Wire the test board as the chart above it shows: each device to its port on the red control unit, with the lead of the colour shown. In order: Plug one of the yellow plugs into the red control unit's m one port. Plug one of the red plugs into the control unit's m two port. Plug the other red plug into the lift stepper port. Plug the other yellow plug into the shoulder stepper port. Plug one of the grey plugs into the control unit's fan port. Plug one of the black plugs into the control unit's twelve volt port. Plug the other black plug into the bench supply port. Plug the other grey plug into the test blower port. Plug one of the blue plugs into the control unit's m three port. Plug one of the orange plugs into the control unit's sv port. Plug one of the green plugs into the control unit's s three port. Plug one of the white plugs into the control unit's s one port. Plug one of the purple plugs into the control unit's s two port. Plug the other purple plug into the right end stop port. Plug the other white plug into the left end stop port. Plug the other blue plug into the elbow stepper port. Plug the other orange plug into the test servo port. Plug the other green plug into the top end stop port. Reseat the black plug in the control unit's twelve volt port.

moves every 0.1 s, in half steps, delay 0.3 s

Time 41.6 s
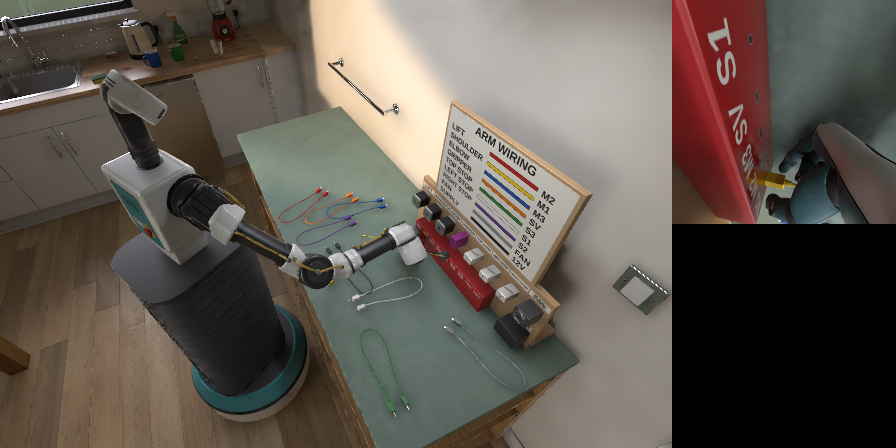C546 R561753467520509598492599492014t515526625i515568626m507543574r490541566l479540559e475709399

R473422476493498495500
R470428489483496489500
R467446501472492479500
R466464509463490474500
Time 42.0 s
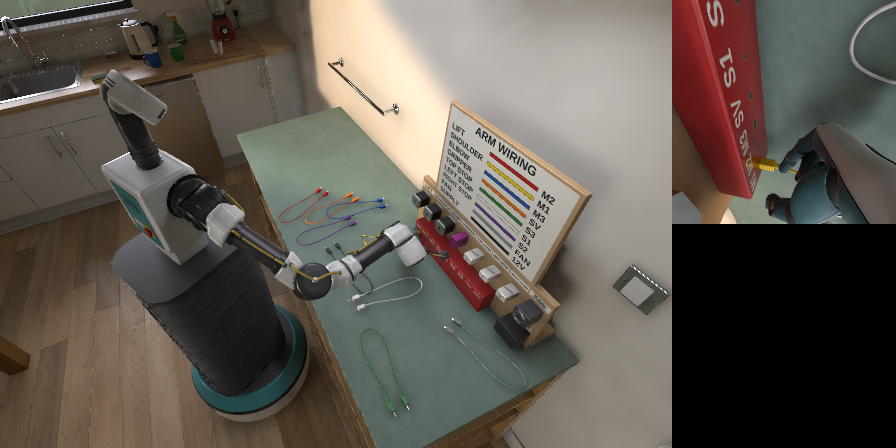C546 R557742461520511597493599490014t515526625i515568626m507543574r490540566l479539560e474700383

R463478515457490469500
R464486518455490468500
R464492518455490468500
R467494516456490466500
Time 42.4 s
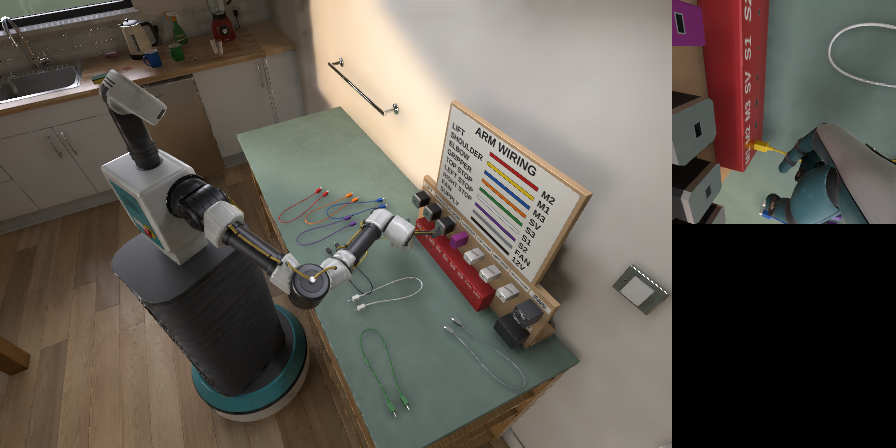C546 R550735462518532593511593466014t515526625i515568626m507543574r490540566l479539560e474693376

R466498518458490467500
R466498518459492470500
R466500518459492470500
R468502519460492472500
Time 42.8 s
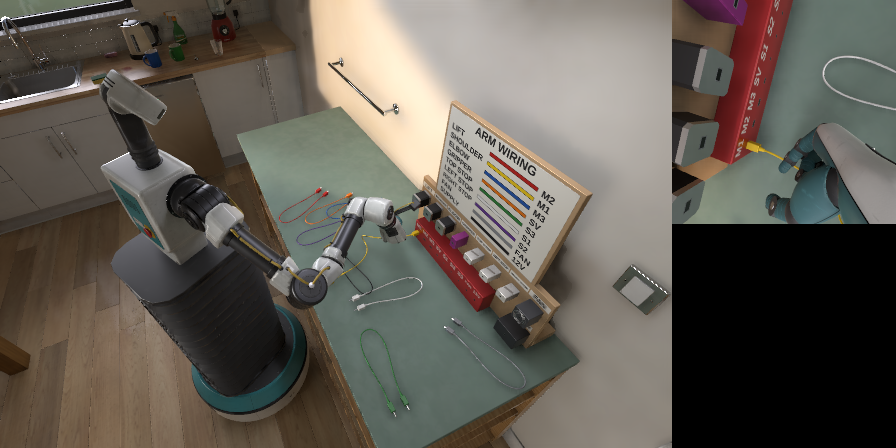C546 R544735465522556580534573440014t515526625i515568626m507543574r490540566l479539560e470708385

R466504518460492472500
R466506518462492473500
R466508518462492473500
R466508518462492473500
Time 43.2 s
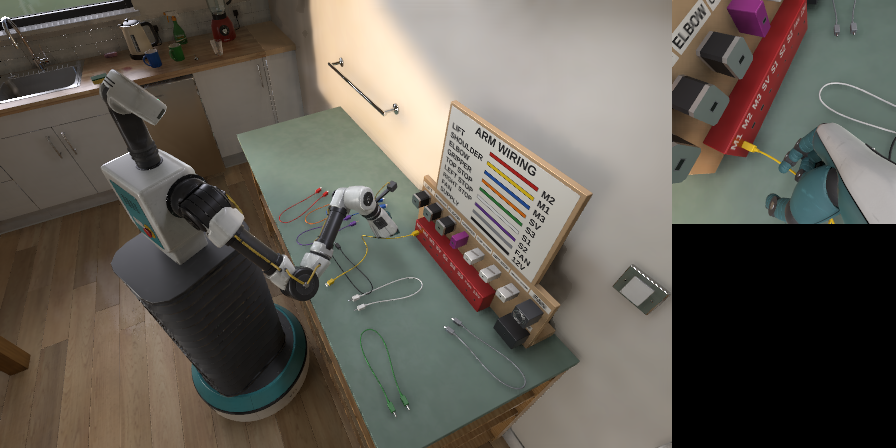C546 R537736468532573561551541424014t515526625i515568626m507543574r490540566l479539560e460725404

R467508516463492474500
R472506514468494478500
R480504511477496484500
R489502506487496490500
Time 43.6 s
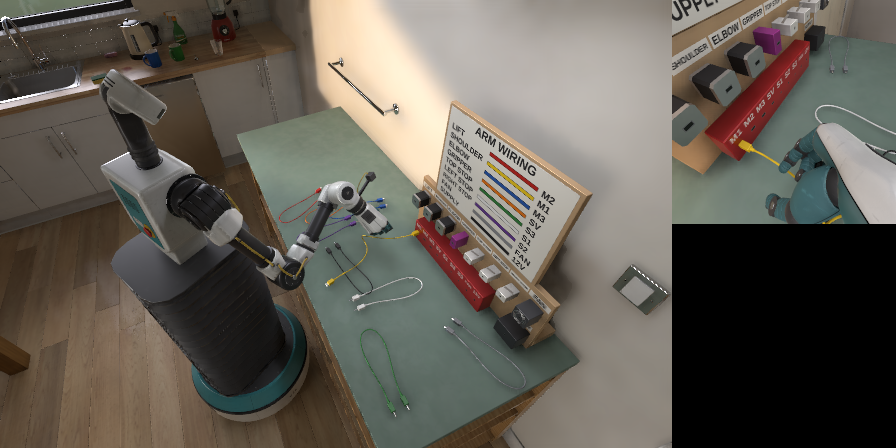C546 R532738470541579545559514420014t515526625i515568626m507543574r490540566l479539560e446735421

R495500502
R497498501
hold
hold
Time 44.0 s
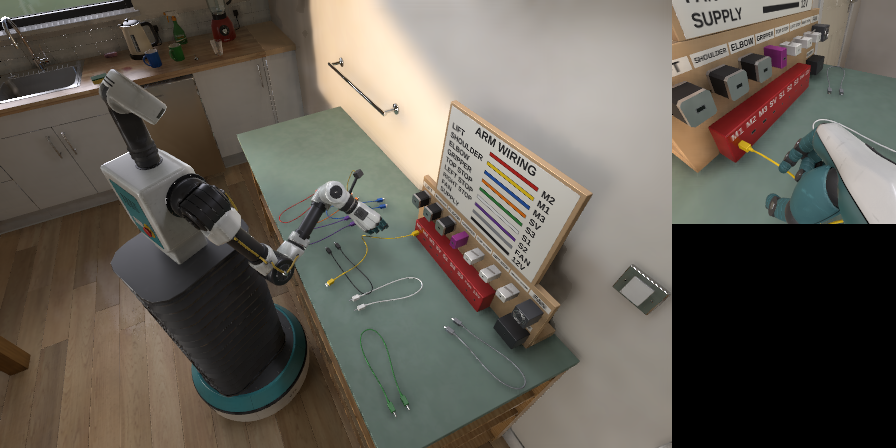C546 R530738471547581536562500421014t515526625i515568626m507543574r490540566l479539560e440737425

hold
B500501500
B500506503
B499517508
B498529514
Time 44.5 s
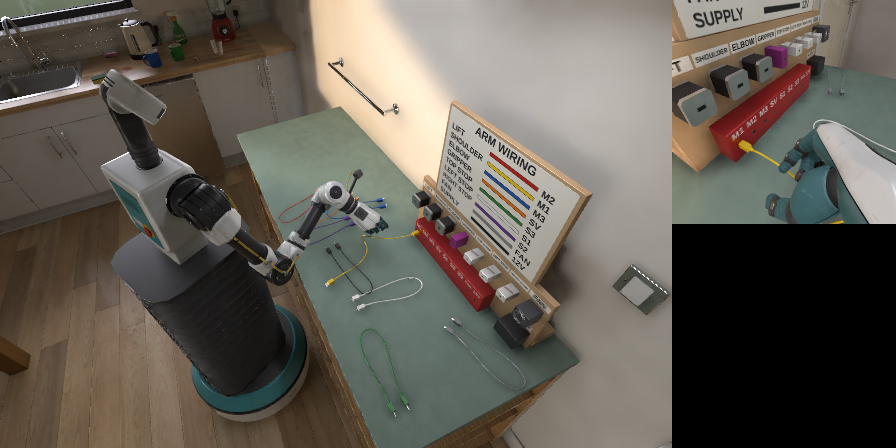C546 R530739472547581536562500421014t515526625i515568626m507543574r490540566l479539560e440737426

B497540519
B496549523
B496555526
B496558527
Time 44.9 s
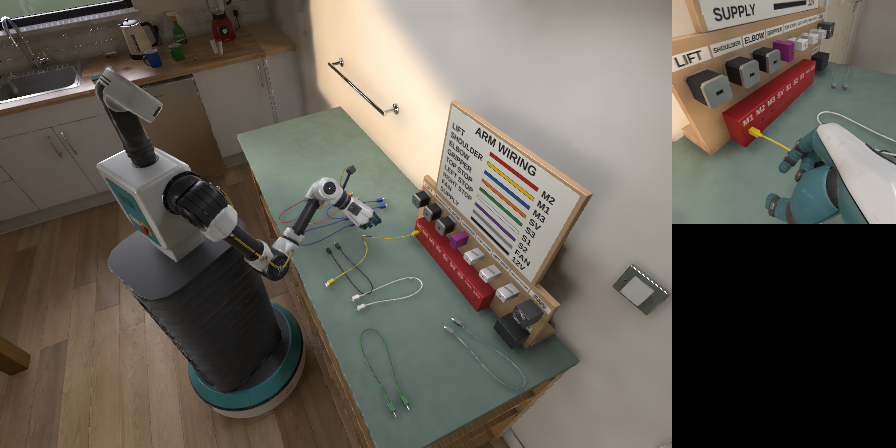C546 R520739484545581538565500424014t515526625i515568626m507543574r490540566l479539560e430737436

B495559528
B495558527
B496555526
B496549523
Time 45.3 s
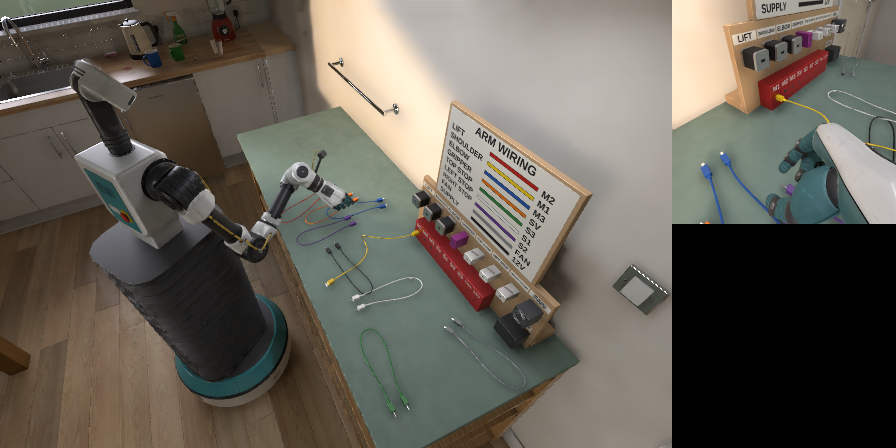C546 R494738510542581542571500429014t515526625i515568626m507543574r490540566l479539560e410737453

B497540519
B498530514
B499518509
hold
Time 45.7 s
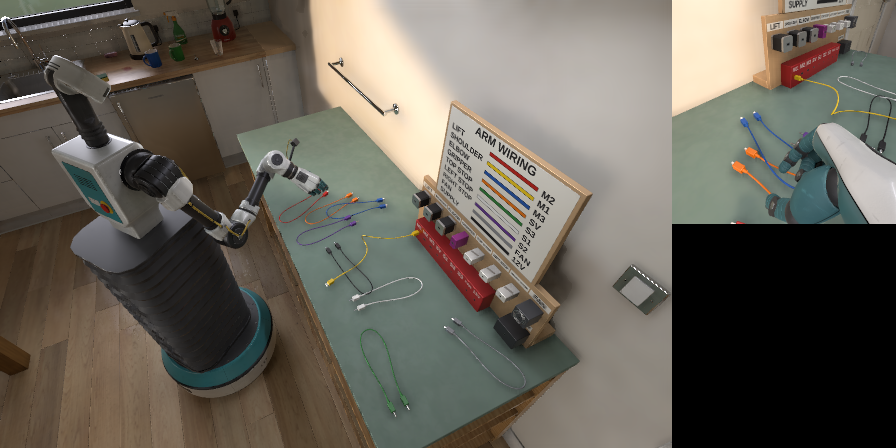C546 R469738532539581545576500435014t515526625i515568626m507543574r490540566l479539560e392737467

hold
R507508499 B500500500
R507516505
R510528513
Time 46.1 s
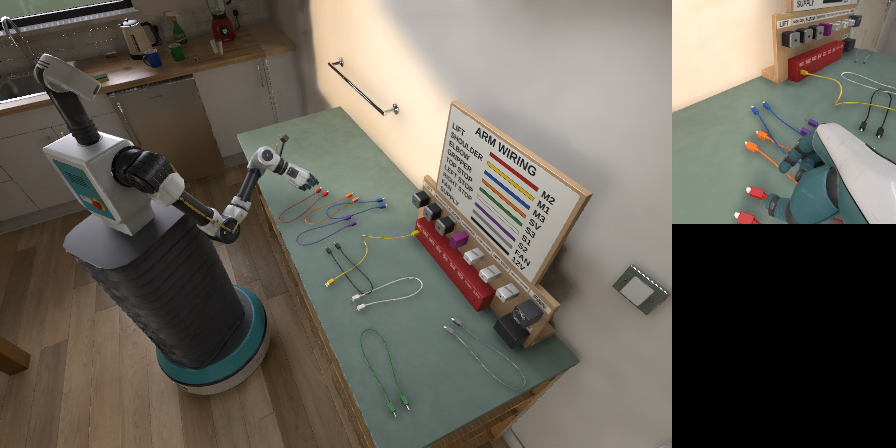C546 R466739534538581545576500435014t515526625i515568626m507543574r490540566l479539560e387737470

R518542519
R530556517
R532560516
R527554514
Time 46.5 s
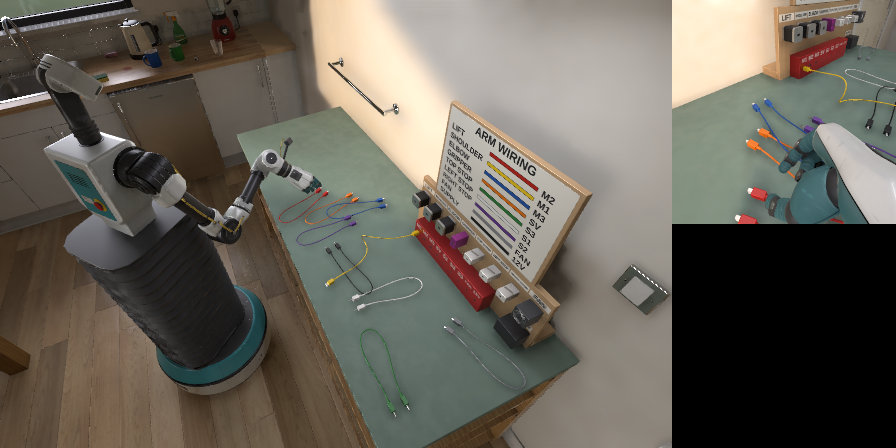C546 R469745536538581545576500436014t515526625i515568626m507543574r490540566l479539560e388737471

R519546512500500500500
R509534510
R502526505
R499516502
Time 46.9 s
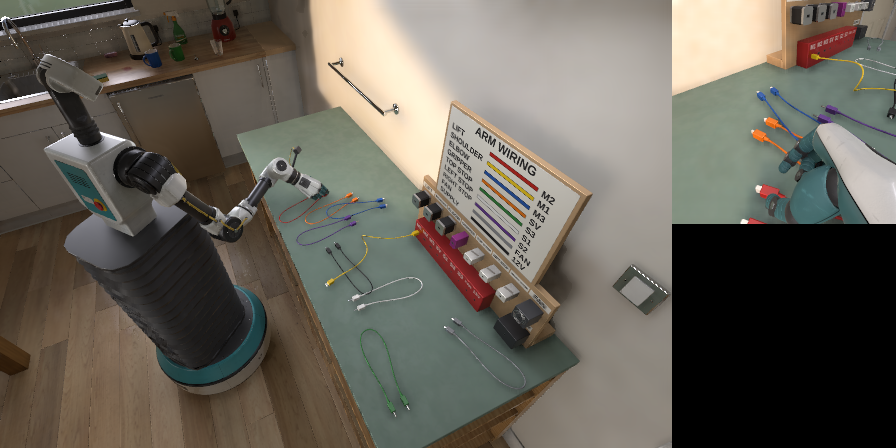C546 R476757539538581545576500436014t515526625i515568626m507543574r490540566l479539560e389736472

R500510500
hold
R498500499t499500500
hold
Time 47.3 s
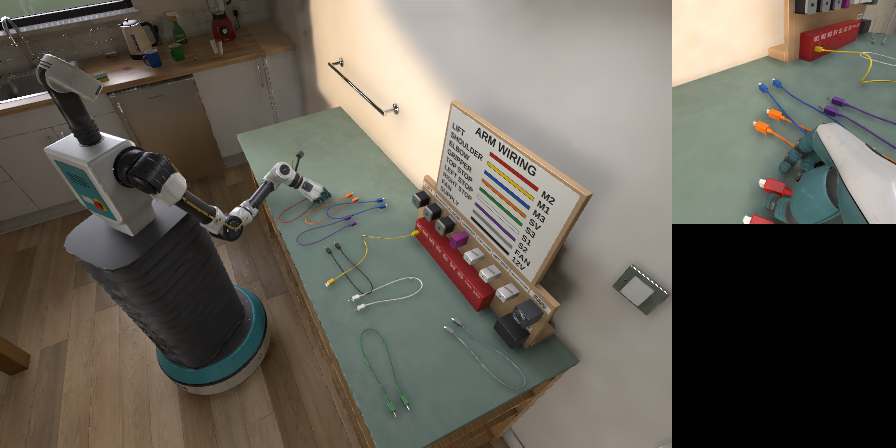C546 R477762540538581545576500436014t516526625i515568626m507543574r490540566l479539560e389736473

hold
R495500502t499506500i500494500
R492500503
Ri500493500
R496502500t499506500i501493500
Rt499506500i501493500
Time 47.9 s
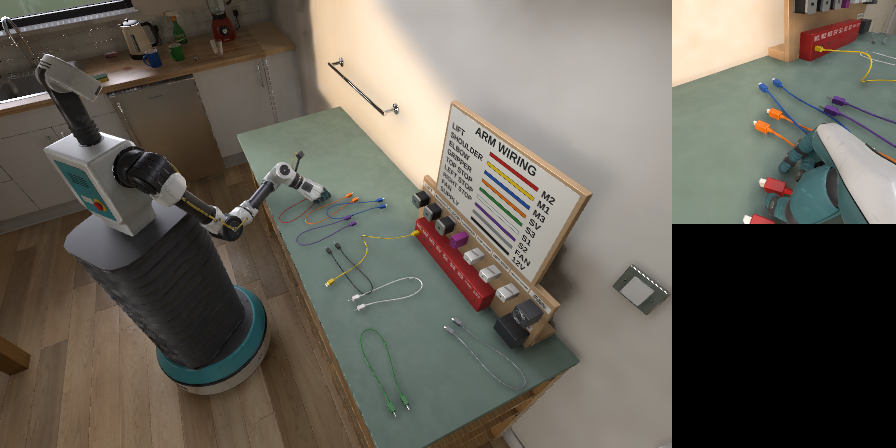C546 R476762540538581545576500436010t516529625i515565626m507543574r490540566l479539560e388736473

Rt499506499i501492499
Ri500495499
Rt500513495i502487495m500500498r500500499l500500499
Rt501525490i504477489m500500497r500500497l501500497
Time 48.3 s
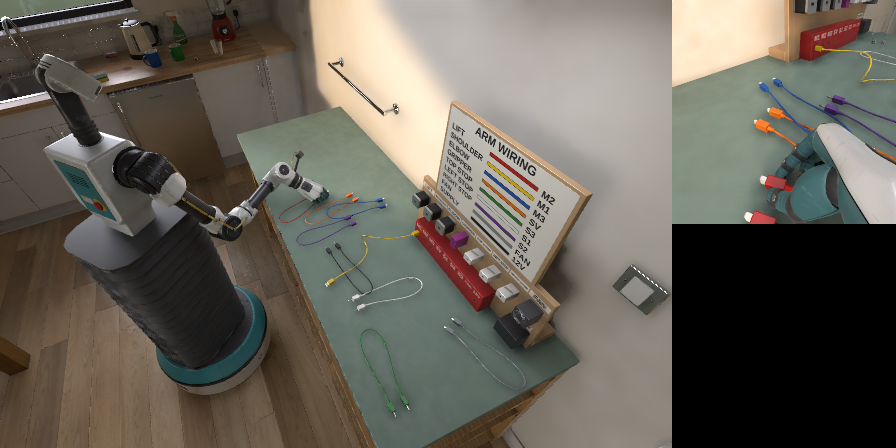C546 R476762541538581545577500436003t516533625i516558626m507543575r490540566l479539560e388736473

Rt502533485i506469483m500500497
Rt502532486i506470484m500500497r500500497l501501497
Rt502531486m500500497r500500497l501501497
Rm500500497
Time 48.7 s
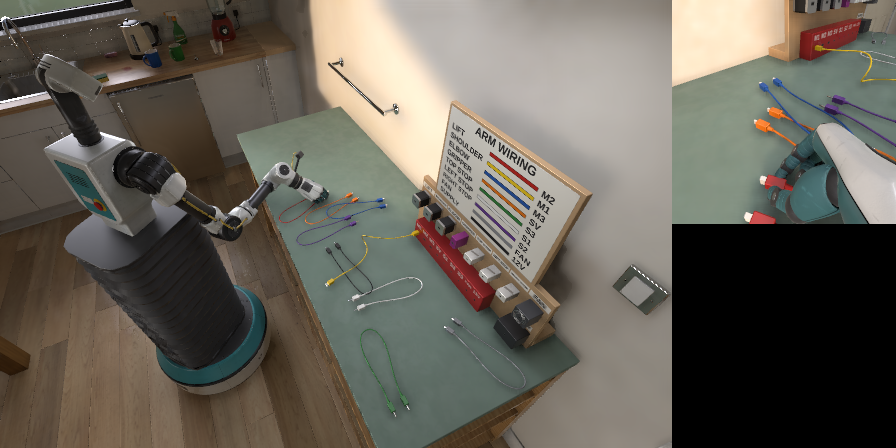C546 R476762541538581545577500436000t517535624i517556626m507543572r490540564l479539558e388736473

Rm500500497r500500497l500500498
R496498498m500500497r500500497l500500498
R496494498
R496484498m500500497r500501498l500501498
R496460498t501524491i504477490m500500497r500501498l500501498
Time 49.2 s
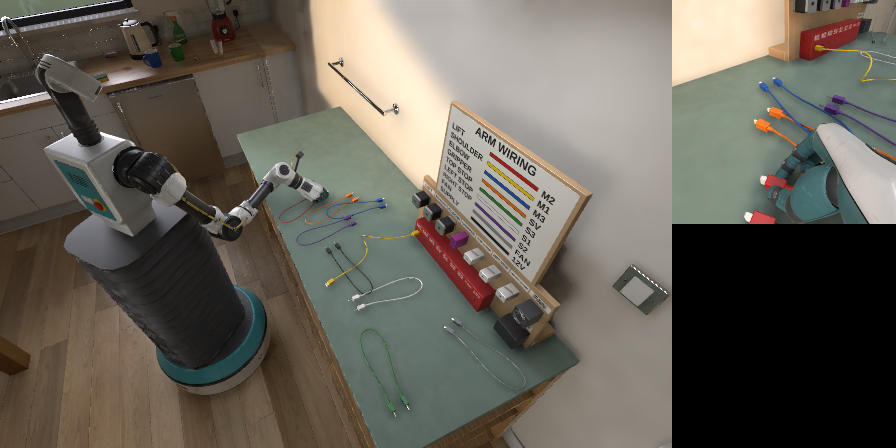C546 R476762541538581545576500436000t517535624i516556625m507543568r490540560l479540554e388736473

R493436495501498503500t501516495i503485494
R483418484505498509500t500515495i502485495m500501498r499501498l500501499
R471410470511496515500t501515495l500501499
R457420453517494522500t501517494i502483493r499502499
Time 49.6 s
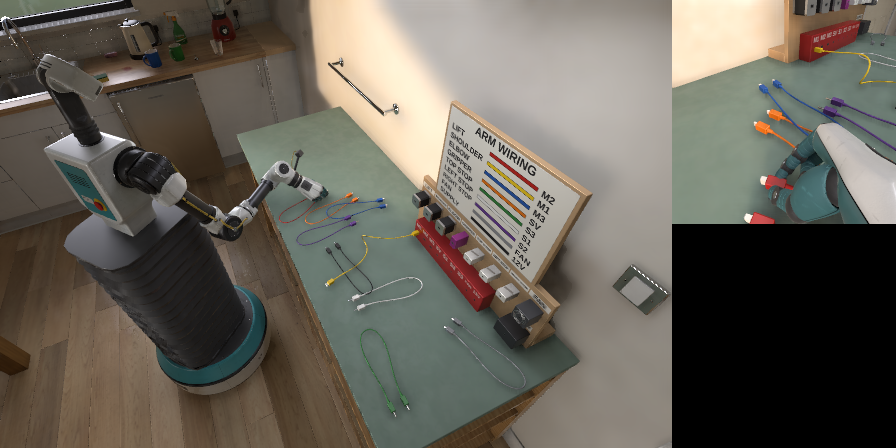C546 R475755540537581545577501436000t516535624i517557626m507544564r491541557l479541552e389736473

R445434440519492527500t503519493i504480491
R441458438520492530500t503522491i505477489
R443476444518492529500t503525490i504474488
R456488460512492523500t504528488i503472486
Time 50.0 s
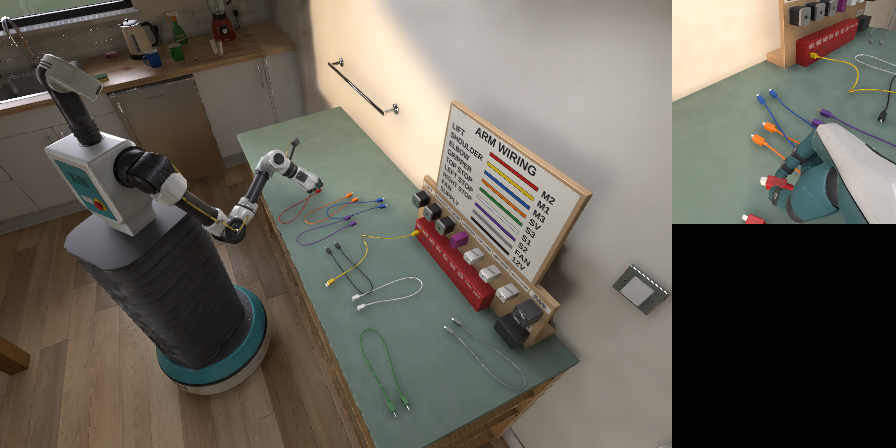C546 R467740532524580555578518440001t515535624i516557626m507545563r490542556l478542551e396735461

R471494477507494514500t505531486i506470485
R486498492503498508500i506470484
R494498500t504528488i505473487
Rt504520493i504480492m500501499r500501499
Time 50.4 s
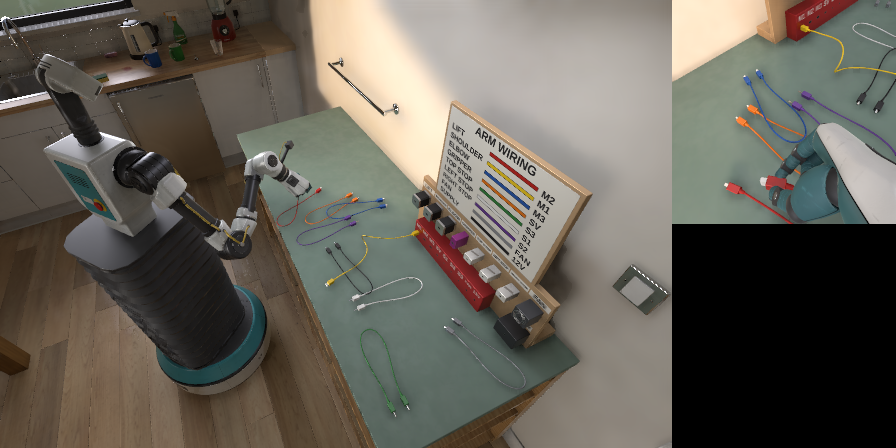C546 R458737524511576564576535446001t515535624i516556626m507545563r490543556l478542551e406727440

Rt503514495i502485494
hold
Ri503485494
hold
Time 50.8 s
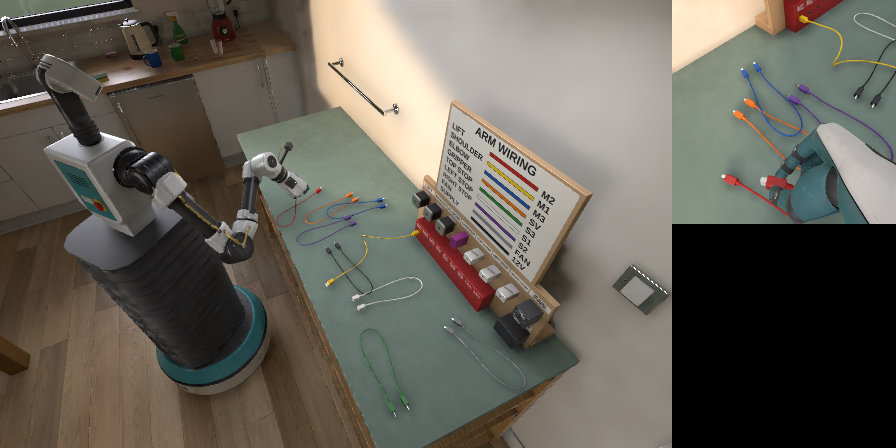C546 R457737524508576564576537446001t516535624i516557626m507545562r490543555l478542551e407726439

R497498501
hold
hold
R497498501 B500498499
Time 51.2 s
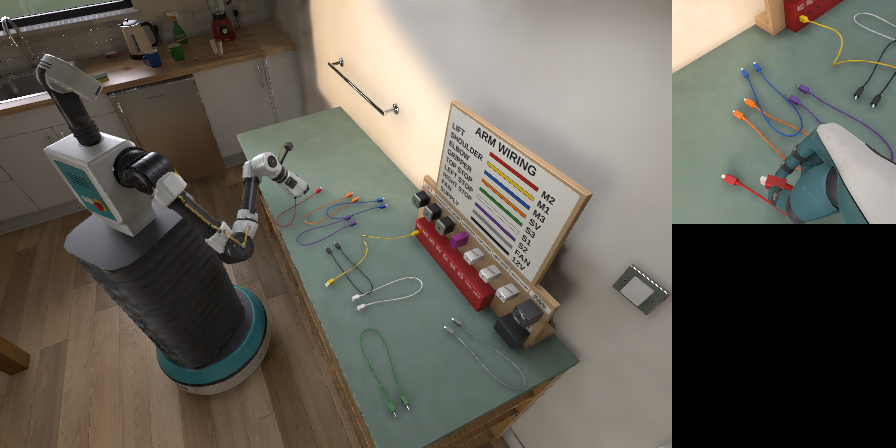C546 R457737524508576564576537446002t516535624i517557626m507546562r490543555l478542551e407726439

B500492496
B501484493
B502476489
B502468485
